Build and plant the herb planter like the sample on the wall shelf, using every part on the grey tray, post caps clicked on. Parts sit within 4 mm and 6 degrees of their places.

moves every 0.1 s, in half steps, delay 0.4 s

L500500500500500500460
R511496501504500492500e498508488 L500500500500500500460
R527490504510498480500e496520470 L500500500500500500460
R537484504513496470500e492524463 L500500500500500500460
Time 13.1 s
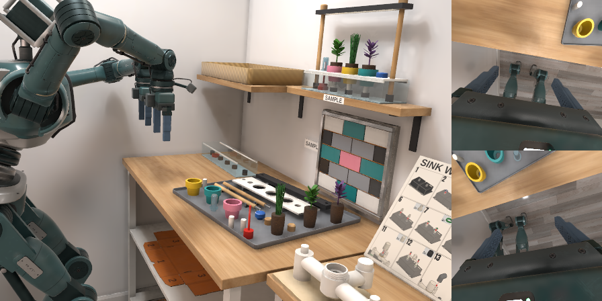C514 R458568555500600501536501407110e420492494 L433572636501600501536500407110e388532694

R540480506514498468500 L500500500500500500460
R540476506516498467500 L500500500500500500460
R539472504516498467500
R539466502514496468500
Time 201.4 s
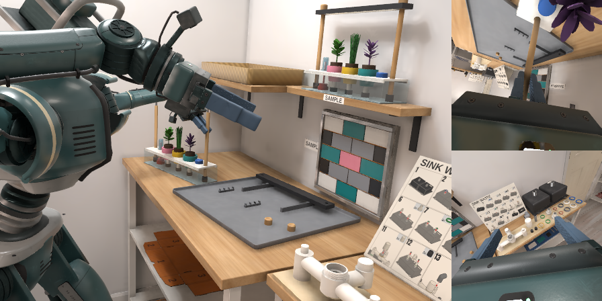C514 R514525403592540500500500400110e403514359 L491583644564562455558500582013e400556620

hold
hold
L500500500500500500513
hold
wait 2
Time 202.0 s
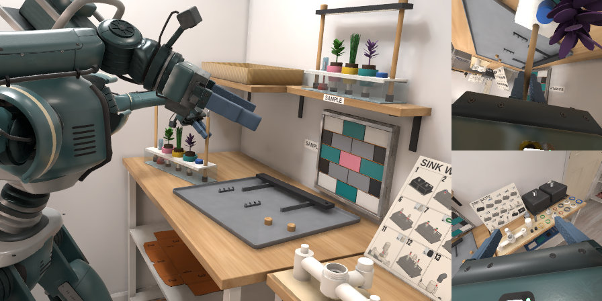C514 R514525403592540500500500400110e403514359 L491585644564562455558500582013e399557619

hold
hold
L488488508
L475472519500500500530
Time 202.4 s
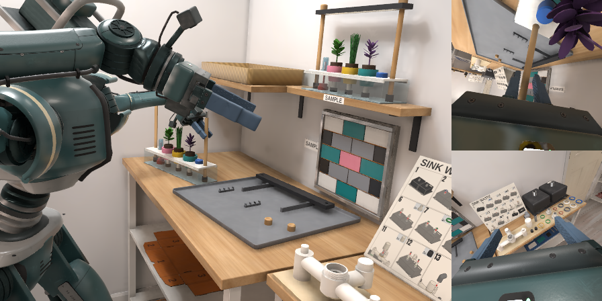C514 R514525403592540500500500400110e403514359 L491585644564562455558500582026e399557619

L467454526
L468436525503500501500
L480418517507502508500e519480506
L493408504512502517500e532474508
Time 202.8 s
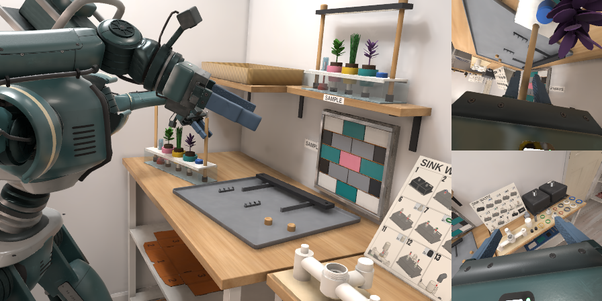C514 R514525403592540500500500400110e403514359 L489583645564562455558500582027e399556619

L507410483517500524500
L518422465520500527500
L529448448522502527500
L536480437522502528500
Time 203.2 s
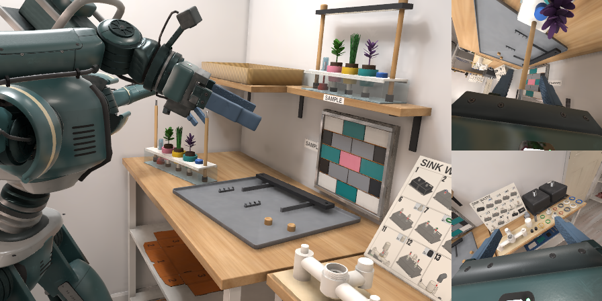C514 R513525403592540500500500400110e403514359 L483569649561566457558500581056e402552621

L537516435522502528500
L537544435520502529500
L534570444519500525500
L527588455517500524500
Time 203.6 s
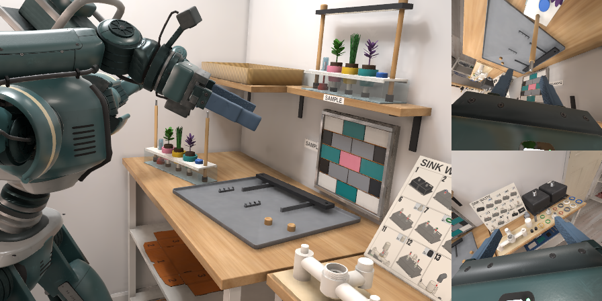C514 R514525403592540500500500400110e403514359 L487555643549580466559499581056e409547622

L519598468516502522500
L516600480515502520500
L514602491512502517500
L510604499512500517500
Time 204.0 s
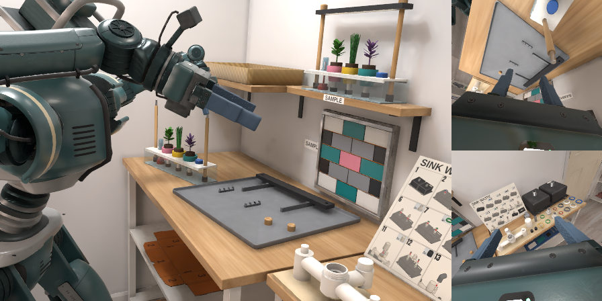C514 R514525403592540500500500400110e403514359 L495563630530593479559499581056e414545622

L505606509512500517500
L504602511511500515500
L503592514508500512500
L503578514508502510500
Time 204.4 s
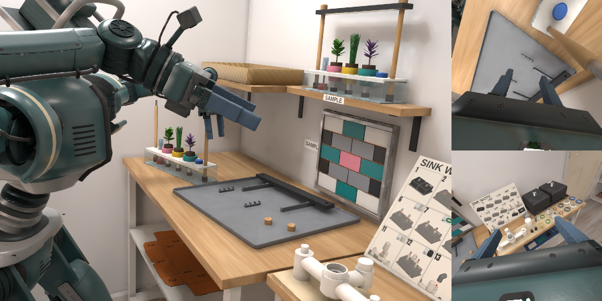C514 R514525403592540500500500400110e403514359 L499587625513599491560500580056e419544622

L504556507506502506500
L508536499503500503500
L508518497
hold
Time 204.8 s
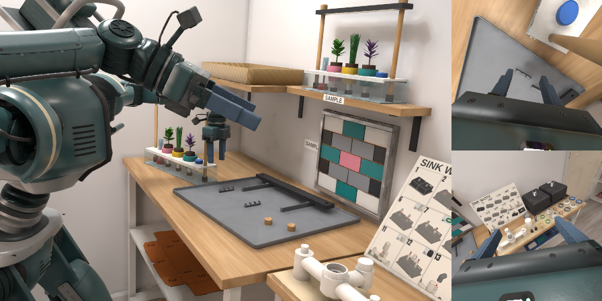C514 R514525403592540500500500400110e403514359 L500606627503600498560500580056e424545622

hold
L500500500
B500500499
B501503491
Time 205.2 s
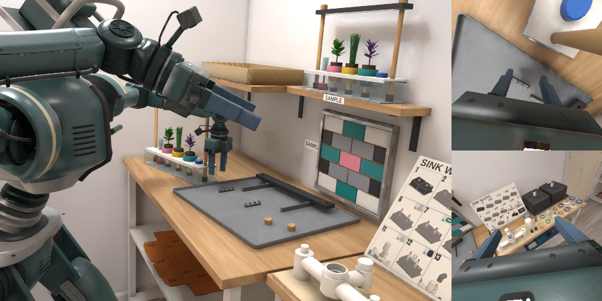C514 R514525403592540500500500400110e403514359 L501615628500600500561500580056e428546621

B502509475
B503516457
B504521443
L500500500 B505523436
B506524434
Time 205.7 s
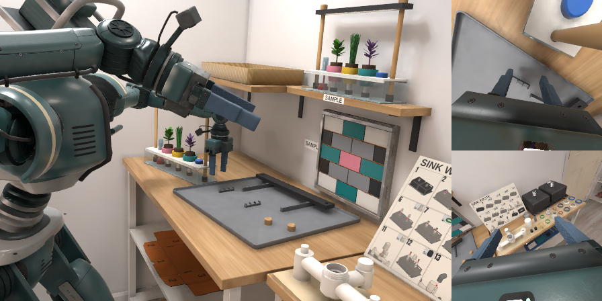C514 R513525402592540499499501400110e402514360 L502615627500600500561500579056e429546621

B506522437
B505519445
B503514459
B501508477
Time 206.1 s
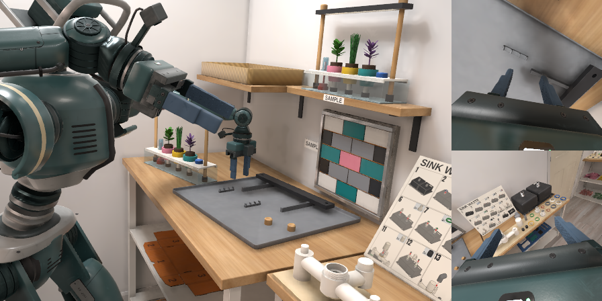C514 R499525392590540483481500402110e379514372 L529615615500600500574500567056e459546623

hold
hold
hold
hold
